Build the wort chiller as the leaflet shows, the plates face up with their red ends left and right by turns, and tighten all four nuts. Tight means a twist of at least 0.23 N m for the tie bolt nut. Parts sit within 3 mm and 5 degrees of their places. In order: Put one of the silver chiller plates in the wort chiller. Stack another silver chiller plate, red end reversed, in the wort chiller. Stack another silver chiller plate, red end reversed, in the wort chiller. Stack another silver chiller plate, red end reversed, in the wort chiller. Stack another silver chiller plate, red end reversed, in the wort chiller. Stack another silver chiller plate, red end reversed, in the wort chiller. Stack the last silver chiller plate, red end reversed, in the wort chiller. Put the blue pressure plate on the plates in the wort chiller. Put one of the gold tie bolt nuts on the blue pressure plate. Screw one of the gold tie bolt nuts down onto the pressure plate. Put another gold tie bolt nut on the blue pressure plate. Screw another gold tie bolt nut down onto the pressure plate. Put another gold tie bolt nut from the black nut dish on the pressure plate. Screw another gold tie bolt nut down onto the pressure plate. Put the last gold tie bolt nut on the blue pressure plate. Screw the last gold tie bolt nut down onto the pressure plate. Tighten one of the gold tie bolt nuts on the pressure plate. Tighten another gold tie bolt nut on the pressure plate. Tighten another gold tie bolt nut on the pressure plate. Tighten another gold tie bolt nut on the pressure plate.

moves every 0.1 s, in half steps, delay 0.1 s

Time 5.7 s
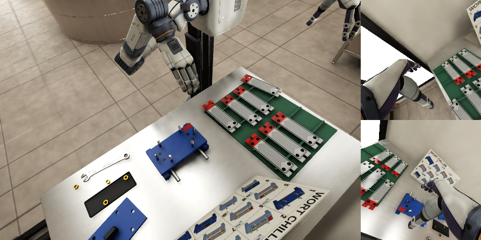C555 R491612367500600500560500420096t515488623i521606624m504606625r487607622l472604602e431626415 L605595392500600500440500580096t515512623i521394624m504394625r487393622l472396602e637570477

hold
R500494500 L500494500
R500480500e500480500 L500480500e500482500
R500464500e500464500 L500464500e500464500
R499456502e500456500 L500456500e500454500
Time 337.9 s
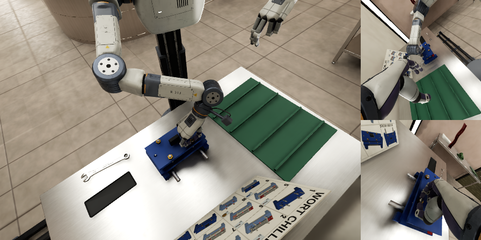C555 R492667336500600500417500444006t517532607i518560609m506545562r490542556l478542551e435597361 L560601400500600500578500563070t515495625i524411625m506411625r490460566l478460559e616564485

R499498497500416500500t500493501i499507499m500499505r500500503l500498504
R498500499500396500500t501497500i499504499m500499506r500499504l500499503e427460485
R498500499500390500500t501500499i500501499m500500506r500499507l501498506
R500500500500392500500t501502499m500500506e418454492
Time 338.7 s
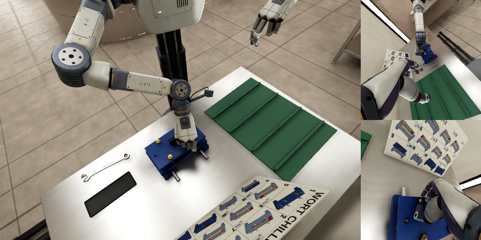C555 R492667335500600500518500402014t517527606i517567608m506544573r490540565l479539559e412584358 L560601400500600500578500563070t515495625i524411625m506411625r490460566l478460559e616564485

hold
hold
R501502498t500505500i500495500
R501506498
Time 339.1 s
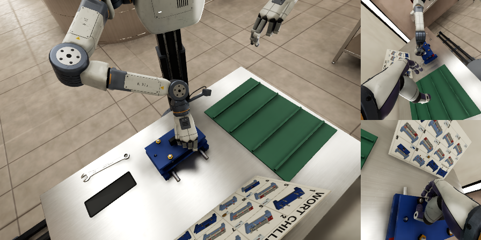C555 R492667336500600500521500402013t517527606i517567608m506544574r490540566l479539560e411584358 L560601400500600500578500563070t515495625i524411625m506411625r490460566l478460559e616564485

Ri500495500
Rt500497500i500495500
Ri500495500
Ri500495500
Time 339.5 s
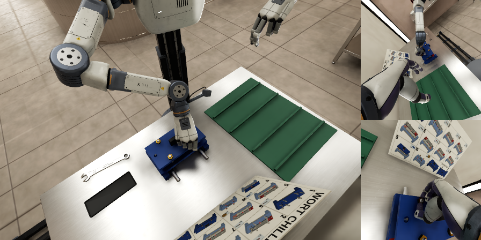C555 R492668335500600500521500402007t517530607i518561608m506544574r490540566l479539560e411584358 L560601400500600500578500563070t515495625i524411625m506411625r490460566l478460559e616564485

Rt501503498i501497498
Rt501512495i502491494m500500497r500500497l500501498
Rt502518492i503486490l501500497
R499500502t502517492i504484490m500500497r500500497l501500497
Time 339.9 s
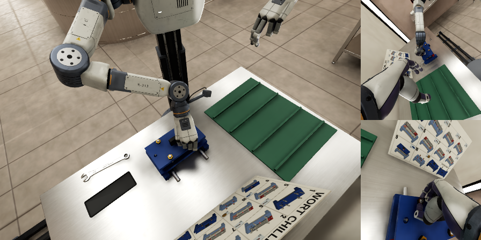C555 R492668335500600500521500402006t518530606i519559607m506544573r490540565l479539559e411584358 L560601400500600500578500563070t515495625i524411625m506411625r490460566l478460559e616564485

Rt502518491i504481488m500500497r500500497l501501498
R500502500500514500500m500500497r500500497l500500498
R500502500500538500500t502518490m500500497r500500497l500500498e532510498
R499502502500556500500m500500497r500500497l500500498
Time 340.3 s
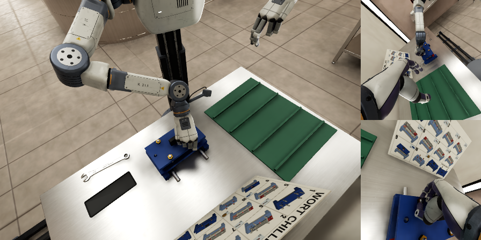C555 R492668335500600500518500402005t517532606i518560608m506544569r490540561l479540556e412585358 L560601400500600500578500563070t515495625i524411625m506411625r490460566l478460559e616564485

R497502501500564500500
R497502501500552500500m500500497r500501497l500501498
R497502501501528503500
hold
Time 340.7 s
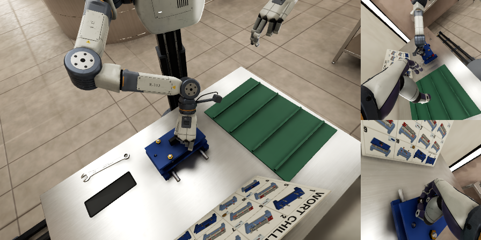C555 R493668336501600500480500402005t515532607i518560609m506544566r490541558l479540553e419589358 L560602400500600500578500563070t515495625i524411625m506411625r490460566l478460559e616564485

Rt505518490m500501498r499501499l500501499
R497502501500502500500
hold
Rr500502499
R498502499500508500500
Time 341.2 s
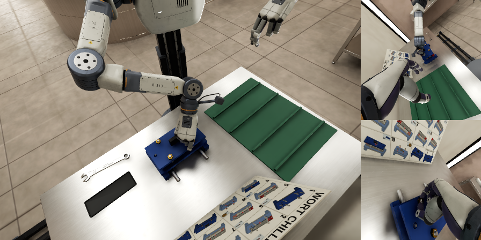C555 R493668336500600500476500403006t515532607i518560609m506545563r490542556l478541551e421589358 L560601400500600500578500563070t515495625i524411625m506411625r490460566l478460559e616564485

R498504499500536500500e527510502
R497504501500562500500
R497502501500552500500
hold
